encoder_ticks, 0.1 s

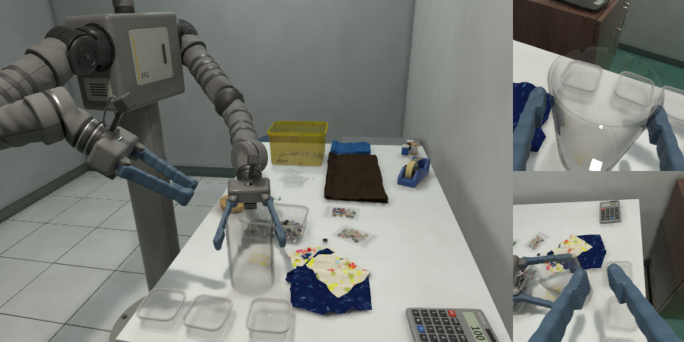R joints -16 68 23 106 -107 58 -37, 548 -494 277, 75 33 -58, 40 -92 0, 24. L joints 52 -19 -72 40 -118 22 -31, 602 -366 107, 38 -81 -45, -91 -42 0, 124. Camera 941 -994 558, -41 83 -37, 90 43 -5
1869,2819,2311,3257,835,2706,1622,24,2640,1834,1233,2505,700,2296,1695,124

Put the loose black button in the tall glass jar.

1868,2818,2311,3258,835,2706,1622,24,2643,1831,1233,2498,710,2299,1686,84
